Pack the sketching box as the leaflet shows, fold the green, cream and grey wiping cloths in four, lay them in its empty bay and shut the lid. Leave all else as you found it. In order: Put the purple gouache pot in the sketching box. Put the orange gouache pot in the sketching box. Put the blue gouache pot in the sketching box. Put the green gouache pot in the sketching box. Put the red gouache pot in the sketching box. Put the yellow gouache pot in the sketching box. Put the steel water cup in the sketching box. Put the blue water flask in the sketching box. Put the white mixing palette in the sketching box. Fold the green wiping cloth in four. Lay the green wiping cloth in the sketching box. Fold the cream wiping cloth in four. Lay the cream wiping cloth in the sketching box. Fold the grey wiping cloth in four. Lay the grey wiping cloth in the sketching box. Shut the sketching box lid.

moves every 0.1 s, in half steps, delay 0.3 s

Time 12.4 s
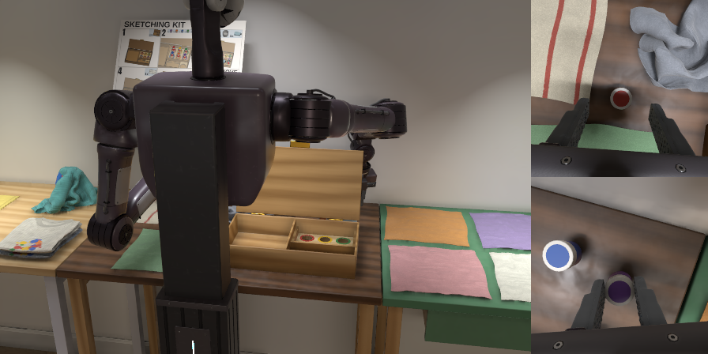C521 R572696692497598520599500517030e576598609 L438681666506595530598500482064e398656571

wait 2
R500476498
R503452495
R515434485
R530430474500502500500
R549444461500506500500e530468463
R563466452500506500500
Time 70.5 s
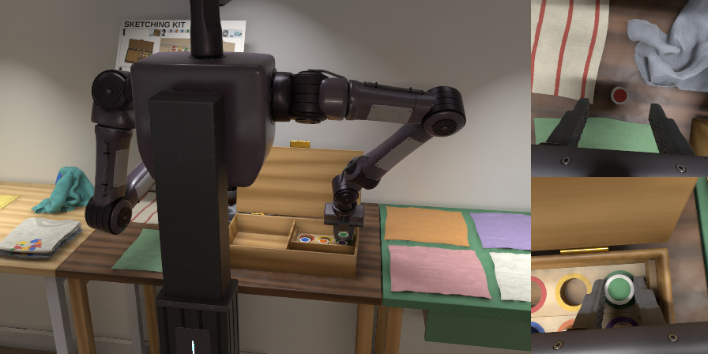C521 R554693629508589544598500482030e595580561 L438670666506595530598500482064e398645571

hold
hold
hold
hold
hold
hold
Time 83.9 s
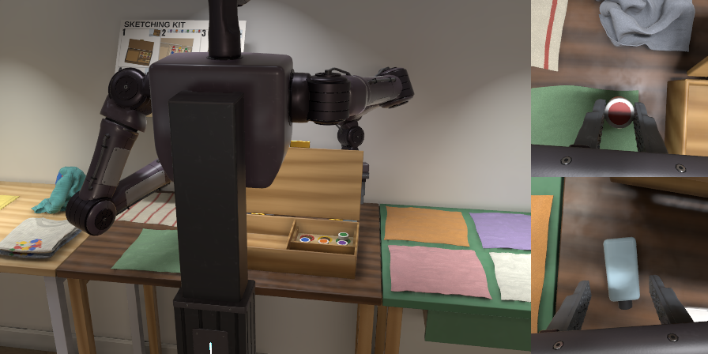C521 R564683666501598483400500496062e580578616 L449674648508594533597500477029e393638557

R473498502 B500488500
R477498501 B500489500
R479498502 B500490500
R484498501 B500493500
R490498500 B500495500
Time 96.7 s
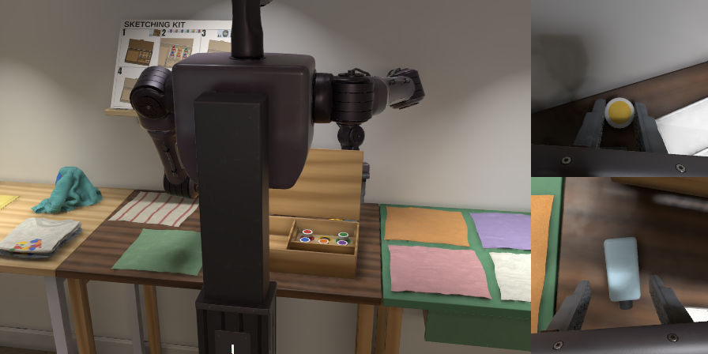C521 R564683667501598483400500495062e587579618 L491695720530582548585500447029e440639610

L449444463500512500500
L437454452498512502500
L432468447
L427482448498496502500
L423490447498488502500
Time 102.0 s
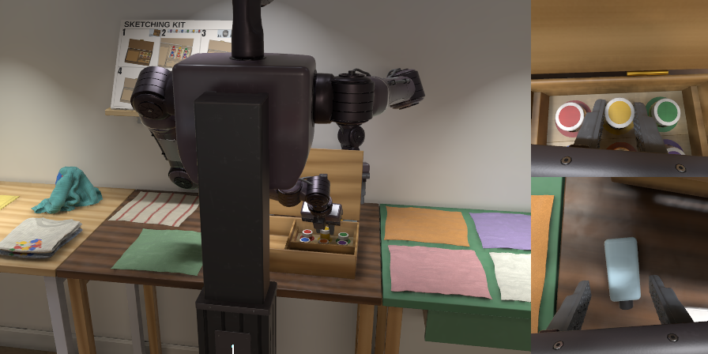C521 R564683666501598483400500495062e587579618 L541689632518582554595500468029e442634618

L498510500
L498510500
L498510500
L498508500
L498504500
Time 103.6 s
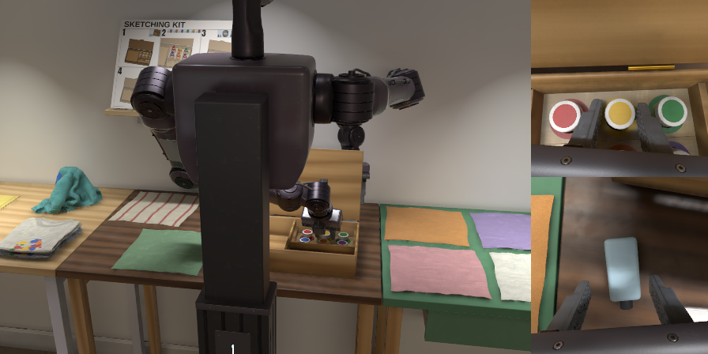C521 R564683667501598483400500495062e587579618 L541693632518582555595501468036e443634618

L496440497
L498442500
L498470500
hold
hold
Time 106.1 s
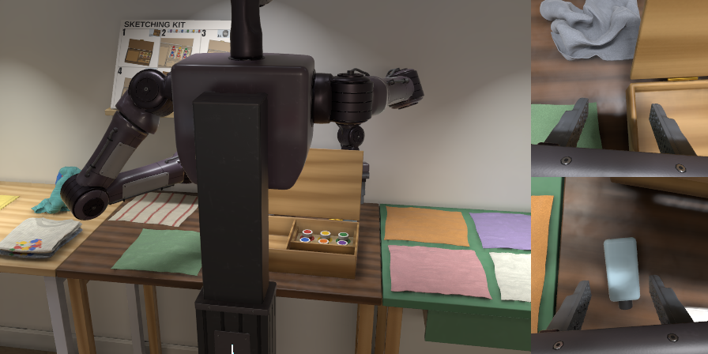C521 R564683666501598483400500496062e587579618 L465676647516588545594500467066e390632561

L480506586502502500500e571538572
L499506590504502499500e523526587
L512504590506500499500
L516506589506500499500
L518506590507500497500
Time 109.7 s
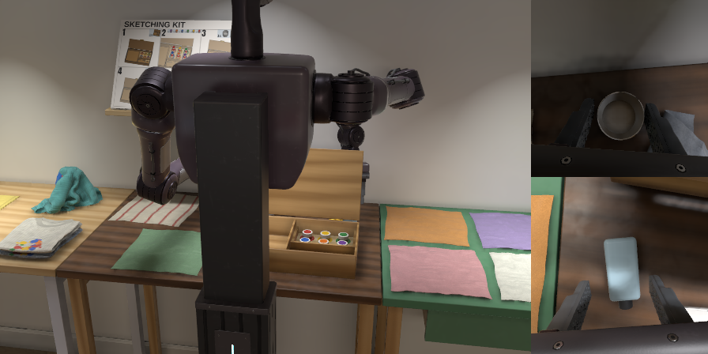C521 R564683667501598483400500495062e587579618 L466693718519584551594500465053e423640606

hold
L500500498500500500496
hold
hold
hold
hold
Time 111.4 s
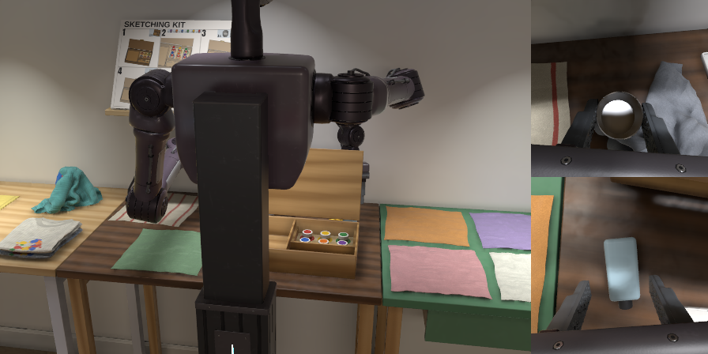C521 R564683666501598483400500495062e587579618 L454680696520583551593500463045e419645587

L495482409491498502500
L499482408491496502500
L503486407491496502500
L519490412493498503500
L537492420495500503500
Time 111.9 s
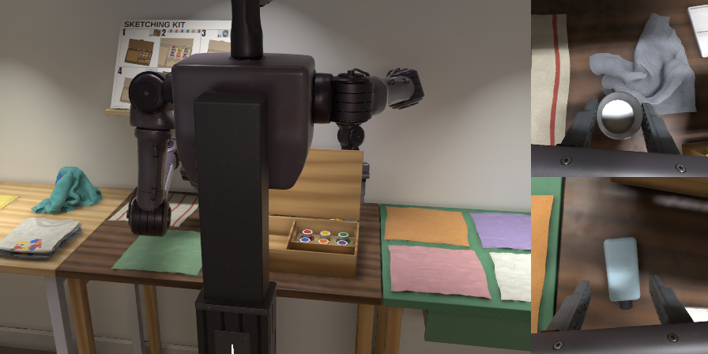C521 R564683666501598483400500495062e587579618 L450675672518587547593500464045e425645567

L552492427
L561494435496502499500
L570498441496508499500
L579498447498514500500
L582498452498520500500
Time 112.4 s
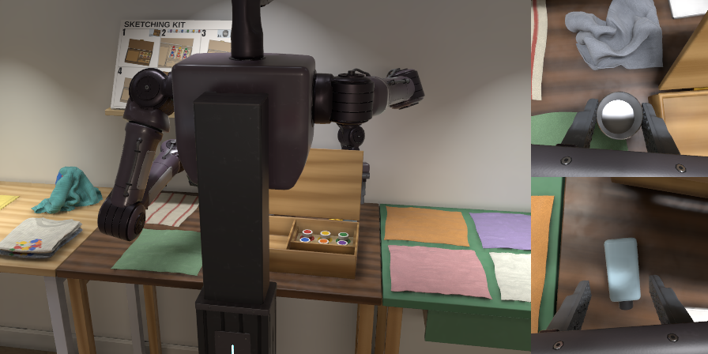C521 R564683666501598483400500496062e587579618 L460672650515589543594501465045e411639552

L584498459500526498500
L589498464500530498500
L589498466500530500500
L589498464500530500500
L586498463500530498500
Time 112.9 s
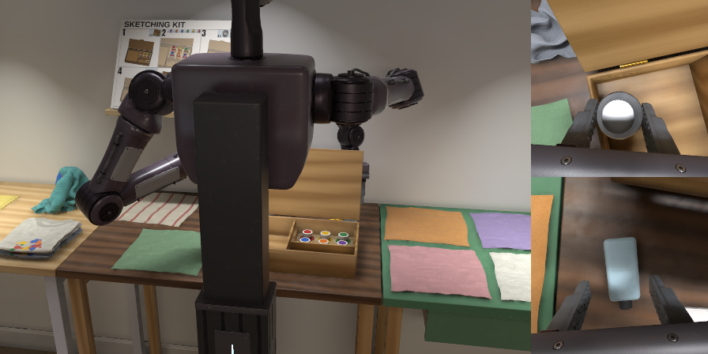C521 R564683666501598483400500495062e587579618 L481672637522590538586500450045e394636568

L582498460500532498500
L576498459500534498500
L570500458500536498500
L566502457500536498500
L562502456501536496500
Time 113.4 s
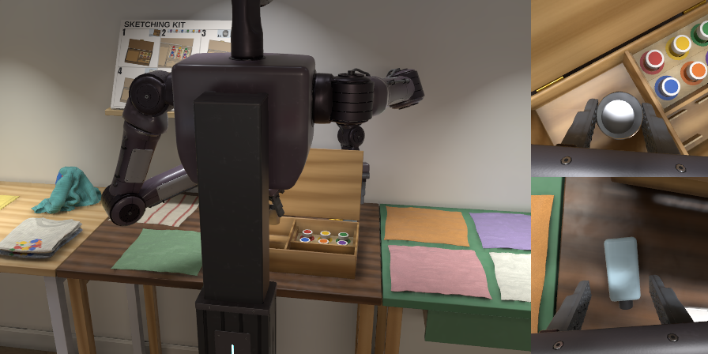C521 R564683667501598483400500495062e587579618 L505671627532590530568501427045e406642579

L559504455501536496500e547508500
L554506456500536498500
L554506456500536498500
L555506454500534498500
L552506456501534496500
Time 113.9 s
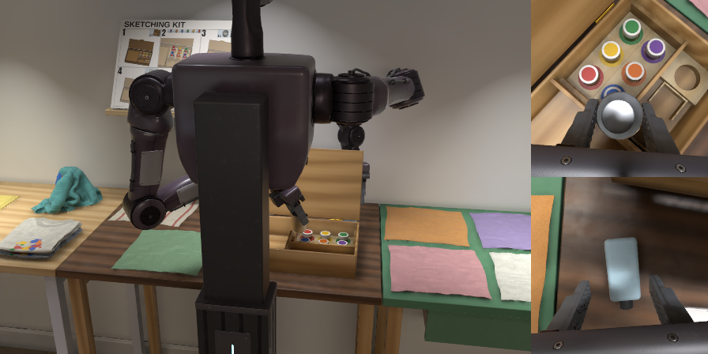C521 R564683666501598483400500495062e587579618 L523672616542589518539500408045e419645580

L555506452501536496500
L556506448501536494500
L553508454499536494500
L543514462499534494500
L532528474499526494500
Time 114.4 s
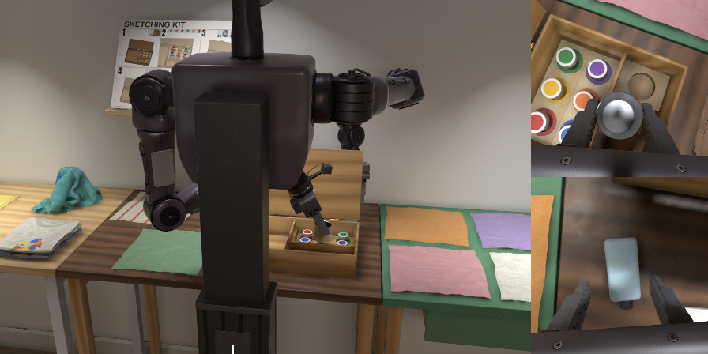C521 R564683666501598483400500495062e587579618 L539674603548588503506500400045e431646580

L521542488500516492500
L509544496500508492500
L502536500
L498520500498500498500
hold
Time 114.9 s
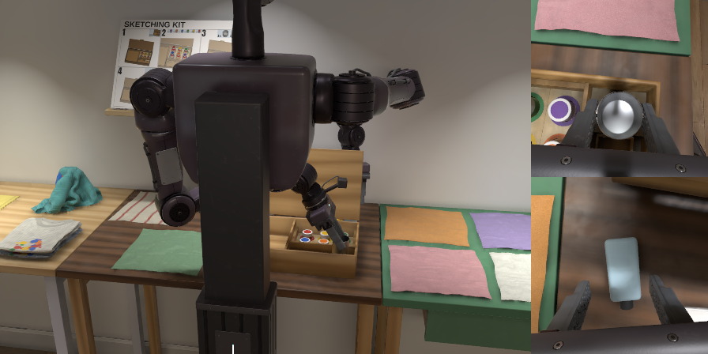C521 R564683666501598483400500495062e587579618 L549682596553585490481500402045e437646585

hold
hold
L498500498
L498504498
L498504498
L496504497
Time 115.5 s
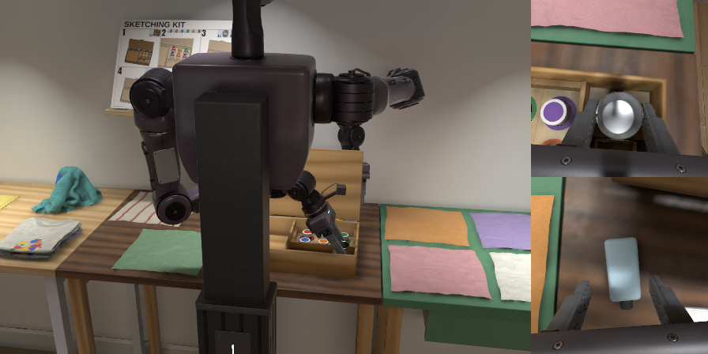C521 R564683666501598483400500495062e587579618 L549686596554584489481500402045e435646588

hold
L498500500
hold
hold
L498502500
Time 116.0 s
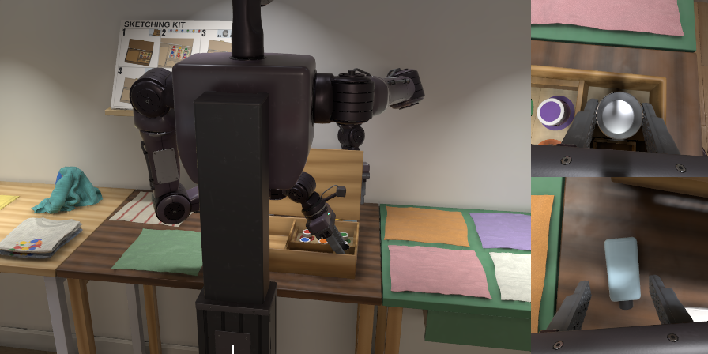C521 R564683666501598483400500495062e587579618 L549687596554584489481500402045e434646588

L498504500
L498508498
L498510498
L496510497
L496510499
L496508499
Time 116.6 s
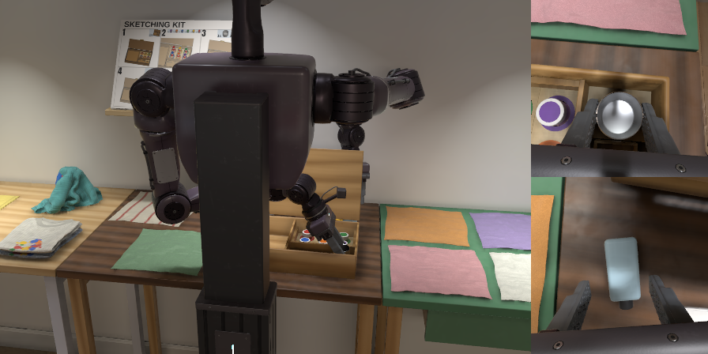C521 R564683666501598483400500495062e587579618 L550689596554583489481500402045e434646589

L496506497
hold
hold
L498500500500500500510
L498498500500500500505
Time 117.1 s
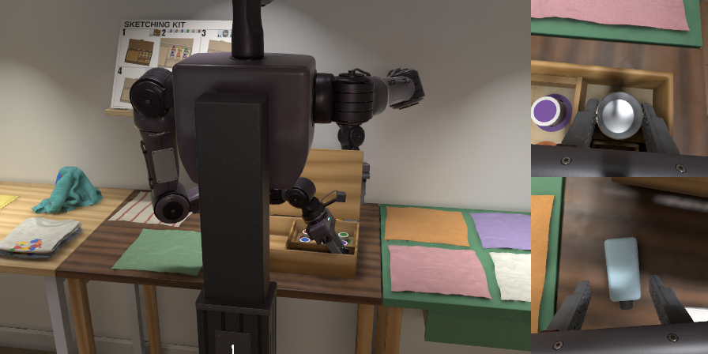C521 R564683666501598483400500495062e587579618 L549691596554583489481500402045e433645590

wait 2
L499496496
L499488496
L498476498
L498450500
L494430501502498500500
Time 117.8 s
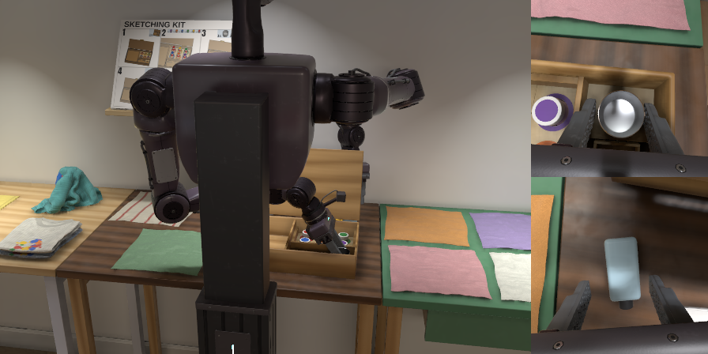C521 R564683667501598483400500495062e587579618 L549691596554584489481500402050e434645589

L472442515501486504500
L451462530500474508504
L439474538500466508500
L436478540500466508506
L436484540500466508500
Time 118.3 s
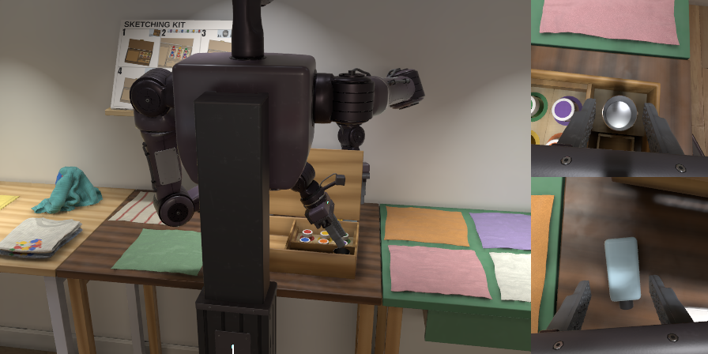C521 R564683666501598483400500495062e587579618 L547678598553584492485500401050e436646585

L439488538500466508507
L441490539499464506500
L443492539499464504500
L442494541499464504500
L442494541500466502500
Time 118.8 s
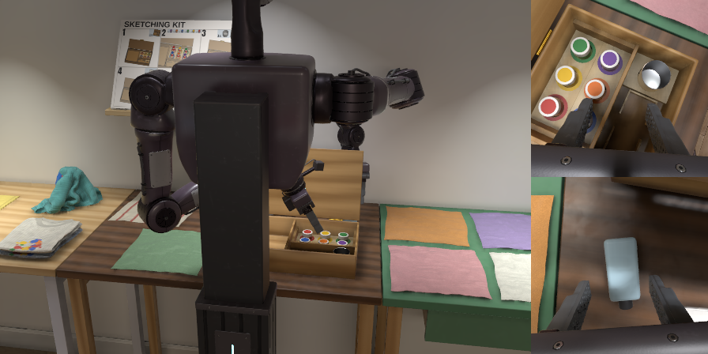C521 R564683666501598483400500495062e587579618 L530673609547588508517500402057e428646577

L441494539500466502503
L443496537500466502500
L465498521500480502500
hold
Le498500491
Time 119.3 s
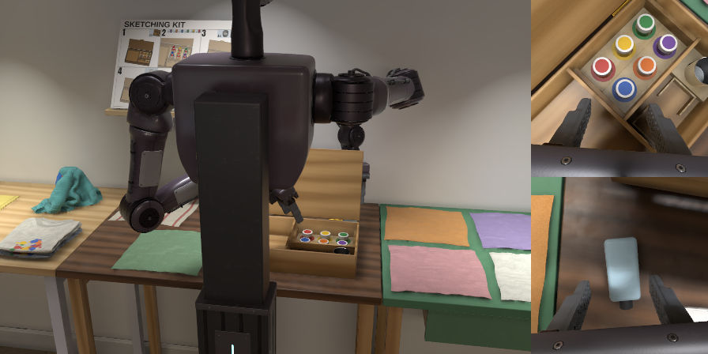C521 R564683666501598483400500495062e587579618 L515671620539590522549500413060e417645575

L500498498500500500500
L484498507500492500500e485496495
L458496526500476502500
L435498535500468502500
L424496539498466502500
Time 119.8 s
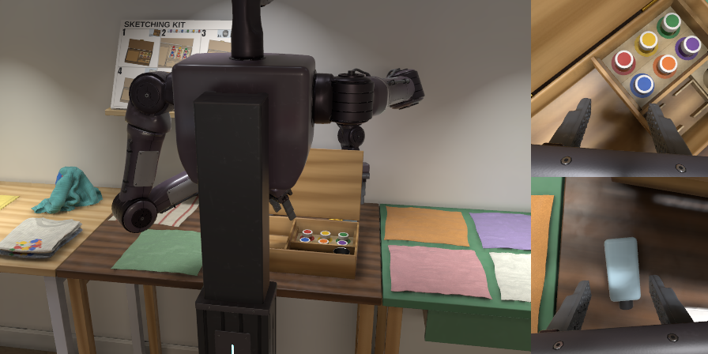C521 R564683666501598483400500495062e587579618 L510671623536590524557500418060e414644574

L420496538498468502500
L419496536498470502500
L417496536497470504500
L417498536497472504500
L417496536498472502500
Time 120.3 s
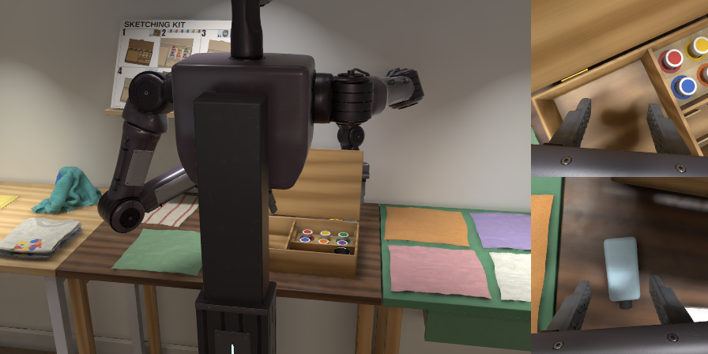C521 R564683667501598483400500495062e587579618 L494670633527591531577499436060e406641568

L416496538498472502500
L418496540499474504500
L420494540497478504500
L424494539498482502500
L434494533498486502500
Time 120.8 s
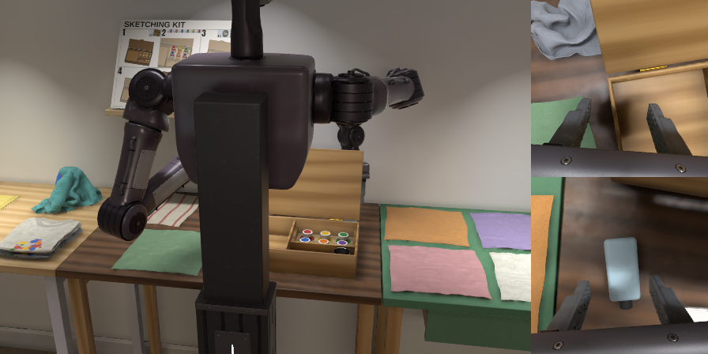C521 R564683666501598483400500495062e587579618 L471669643516592534591499459060e413639552

L447494528498488502500
L459496522498492502500
L472496515500496502500
hold
L496498499500498500500
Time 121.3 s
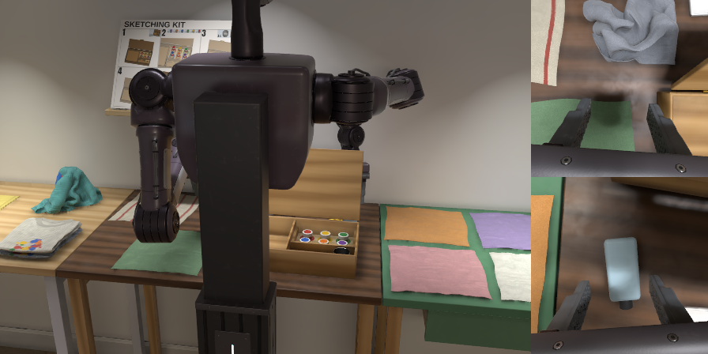C521 R564683666501598483400500495062e587579618 L453668652510594534596500474060e433641549

hold
hold
R496516499 L500500498
R491536502
R492548500
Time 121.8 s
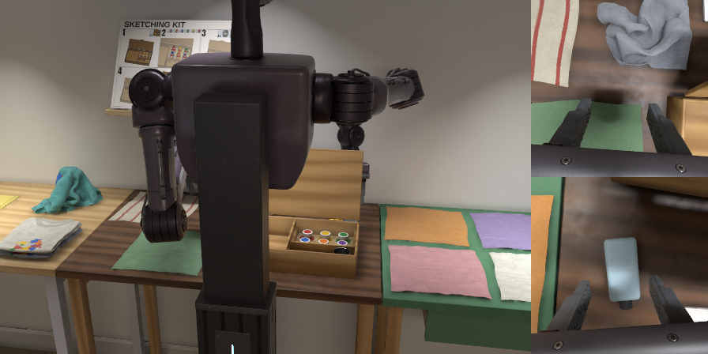C521 R564683666501598483400500495062e587579618 L448668655508594533597500477060e436641551

R496550501
R498544500
R498532498
R498516498
hold
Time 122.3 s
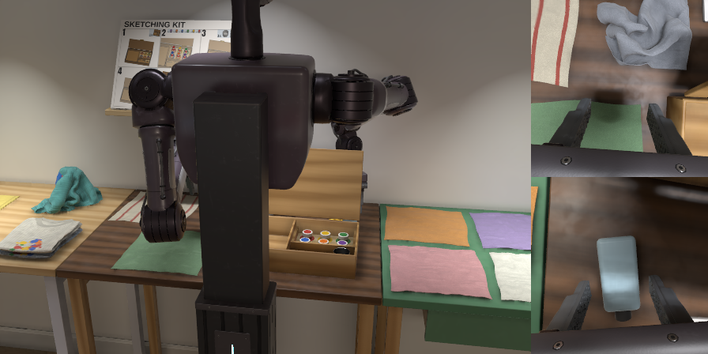C521 R563693667501598482400500495062e582585620 L448668655508594533597500477060e436641551

hold
R498498498500500500497
R498498498500500500497
hold
hold
R500498498500500500497
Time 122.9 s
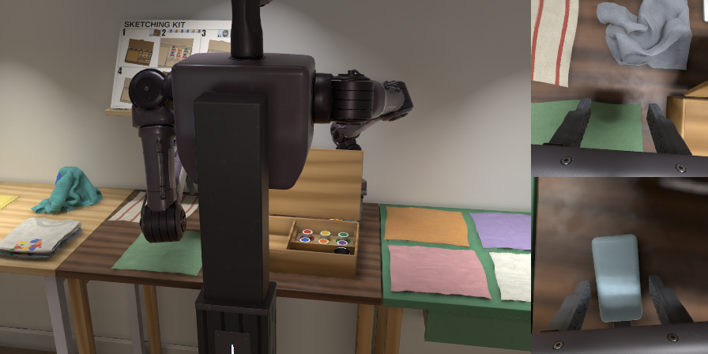C521 R563697667501598483400500495062e581588620 L448668655508594533597500477060e436641551

hold
R498498498500500500497
hold
R498498498500500500497
hold
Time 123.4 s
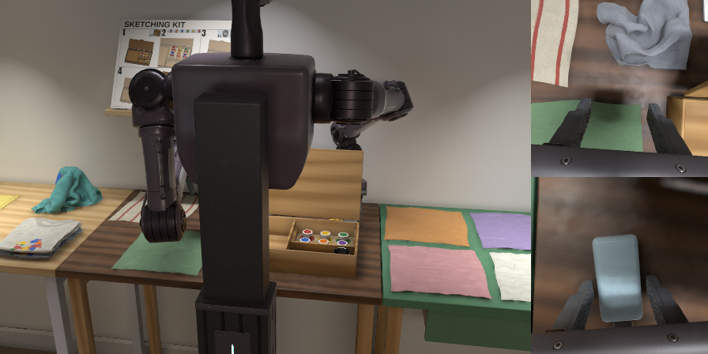C521 R563697667501598482400500495053e581588620 L448668655508594533597500477060e436641551

R500498498500500500497
hold
R498498498500500500497
hold
R498498498502500498497
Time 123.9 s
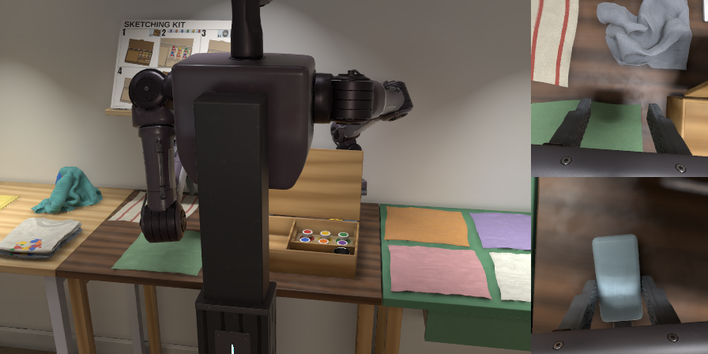C521 R563697667501598482400500495047e580588620 L448668655508594533597500477060e436641551

hold
R498498498500500500497
R498498498500500500497
R500498498500500500497
R500498498500500500497
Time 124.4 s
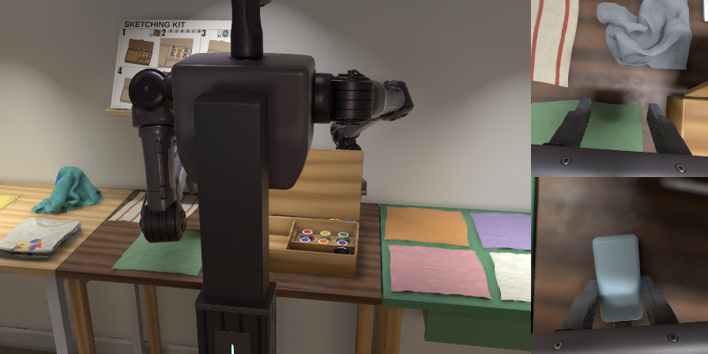C521 R563697667501599483400500495045e581588620 L448668655508594533597500477060e436641551

R498498498500500500497
R498494498500500500497
R502476498500502500497
R506454501500506500497
R516438499500512500497
R530432494500518500497
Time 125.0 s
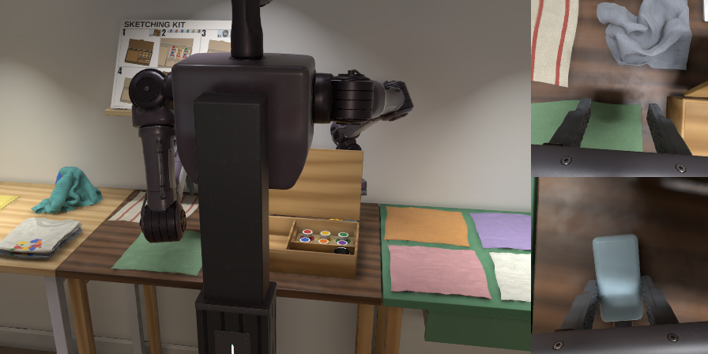C521 R563697667501598482400500495045e581588620 L448668655508594533597500477060e436641551

R550444486500526500497
R566464479500534500497
R579478474500538500497
R580480472500536500497
R565482471500536500497e533478468
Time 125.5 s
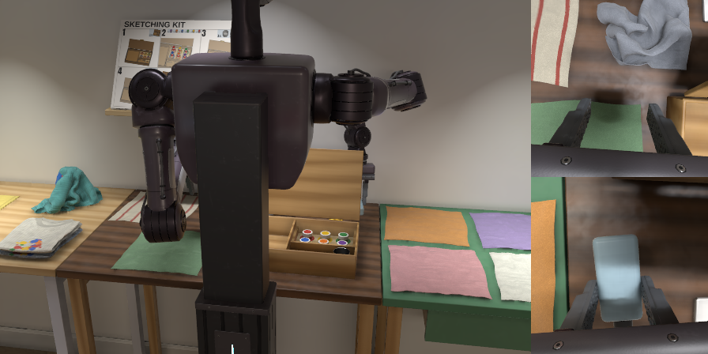C521 R570683666498598483400500510045e590580615 L448668655508594533597500477060e436641551

R547486473500538500497e527482471
R531486472500538498497e527494469
R522488464500538498497e531498461
R517488459500536500497e530498453
R514488454500536500497e530498447
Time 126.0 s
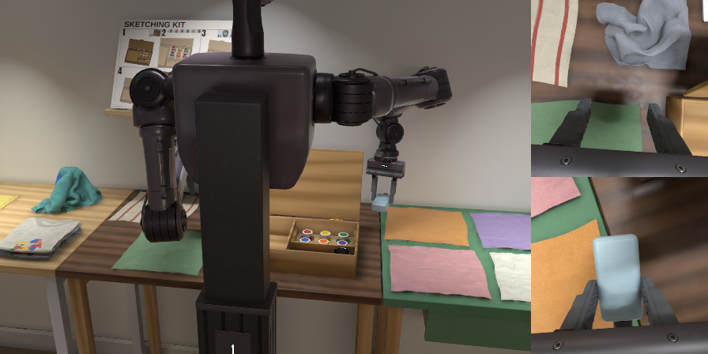C521 R589678659492599485410500544045e601576604 L449668655508594533597500477060e436641551

R508488451500538498500e530500447
R503490447500538498497e527500440
R500492443500538500497e525498438
R496494442500536500497
R490496441500536500497
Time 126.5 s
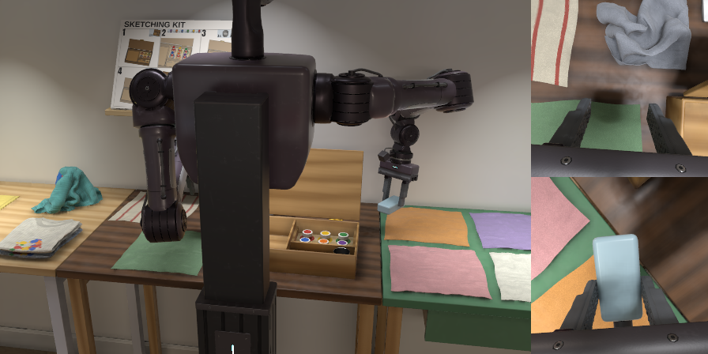C521 R594675648488599489432500573045e610575590 L449668655508594533597500477060e436641551

R482496439500538500500
R467498434500538498497
R451498430500536498497
R439498430500534500497
R432498433500534500497
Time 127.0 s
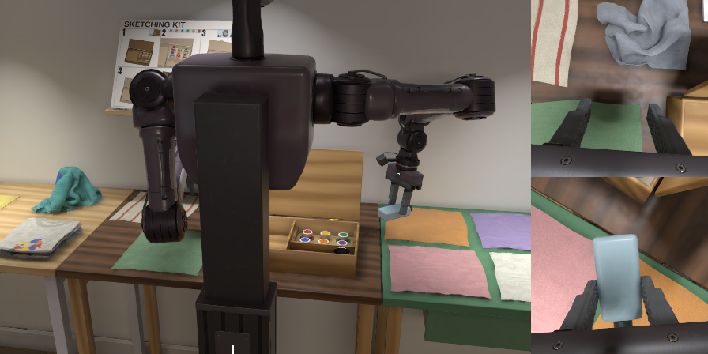C521 R592674632486599494462500593045e616575571 L449668655508594533597500477060e436642551

R429498438500534498497
R426498445500532498497
R420498454498524500497
R414498463500516502500
R408500470500510502500
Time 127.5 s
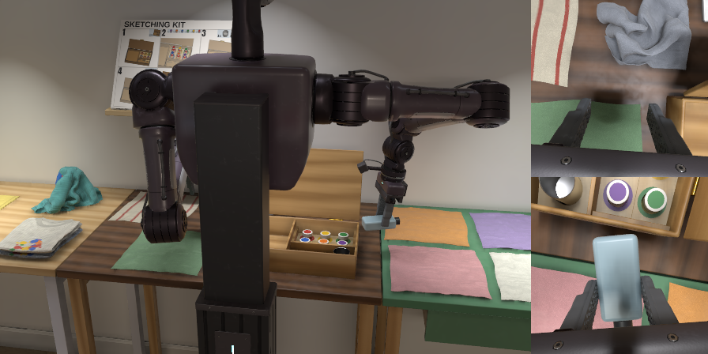C521 R576674614486599500495500600045e618575555 L449668655508594533597500477060e436642551

R407502474500508500500
R406502480500508500500
R406504482500510500500e482526594
R409514485500510502500e473530597
R417526487501508504500e469538581
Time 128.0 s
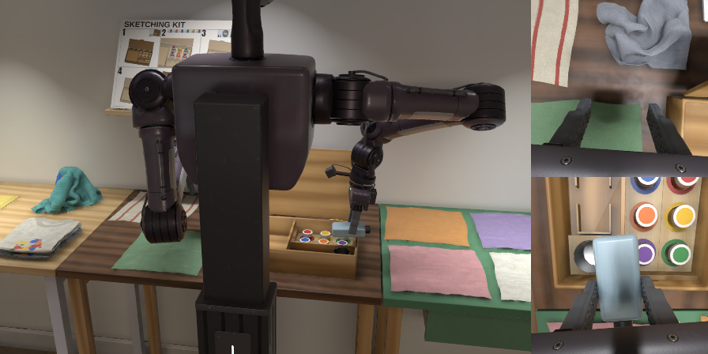C521 R553675605486599502511500599045e617578563 L449668655508594533597500477060e436642551

R437542489501506504500
R458552493501504504500
R474548497
R486536497
R492518498500500502500
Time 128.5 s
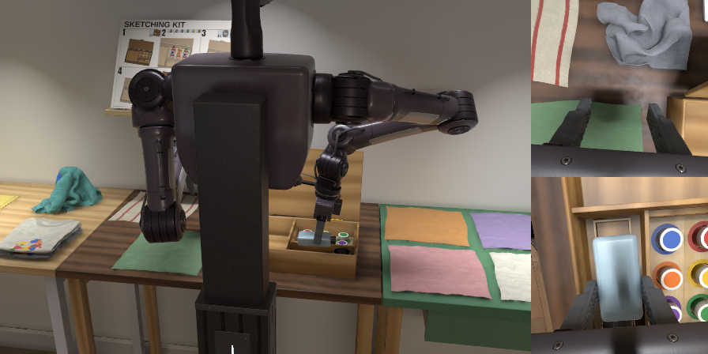C521 R530681601485599503519500598045e610588585 L448668655508594533597500477060e436642551

hold
hold
R500500498
R498504498
R498506498
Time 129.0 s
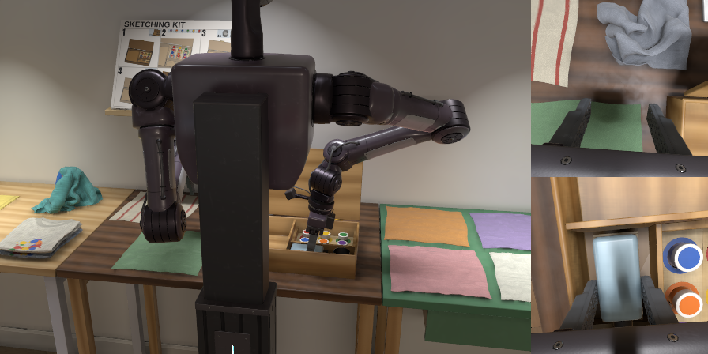C521 R526690601483598503520500598045e608593588 L448668655508594533597500477060e436642551

R498504498
R500502498
hold
hold
R498498500
